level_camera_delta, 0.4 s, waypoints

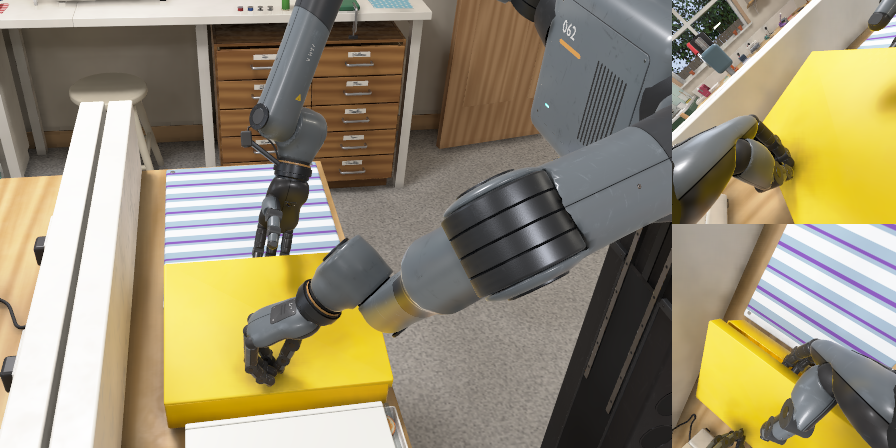R -80 721 906, -4 33 -94, -22 92 33, 75, tips 17 0 124, 28 91 125, 6 93 125, -17 93 121. L -55 760 706, 1 100 0, 100 -1 1, 0, tips 16 -41 123, 24 -52 124, 6 -51 125, -13 -52 121. Camera 834, 3 58 81, 100 -4 0

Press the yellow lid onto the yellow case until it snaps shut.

R498511513499500500499t500500500i500500500m500500500r500500500 L500503500500500500500t500497499i500500500m500500500r500500500
